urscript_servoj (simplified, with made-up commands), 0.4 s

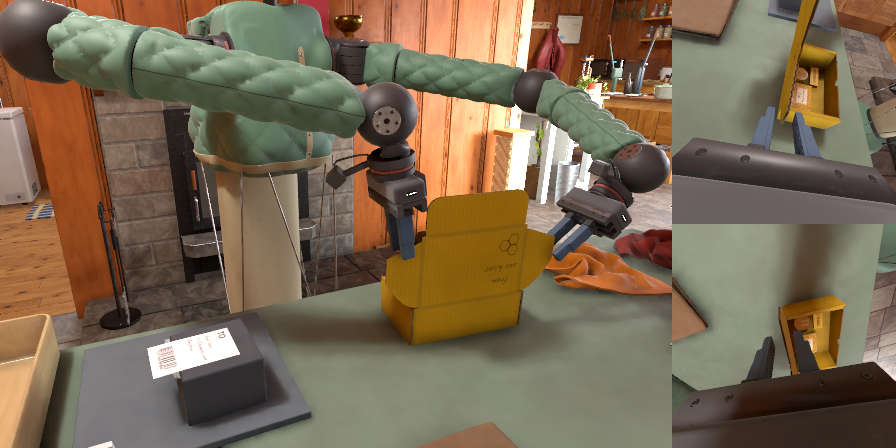R joints 96 38 -105 97 -82 69 -22, 827 -119 192, 1 17 -99, -98 21 2, 28. L joints 80 41 -93 75 136 -67 -84, 893 167 149, -19 -74 -64, -97 23 2, 26. Torso joints 677. Base. Camera 1364 -546 470, -82 47 -33, 50 87 -1
right: servoj([1.6822, 0.6641, -1.8376, 1.6864, -1.4279, 1.2068, -0.3770])
right: rq_move(191)
left: servoj([1.3985, 0.7163, -1.6190, 1.3108, 2.3700, -1.1679, -1.4670])
left: rq_move(196)
set_torso([0.677])
set_base([0.000, 0.000, 0.0000])

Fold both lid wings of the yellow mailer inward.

right: servoj([1.6645, 0.6543, -1.8525, 1.6809, -1.4435, 1.1799, -0.3723])
left: servoj([1.3839, 0.7021, -1.6210, 1.3207, 2.3606, -1.1398, -1.4584])
set_base([0.000, 0.000, -0.0001])
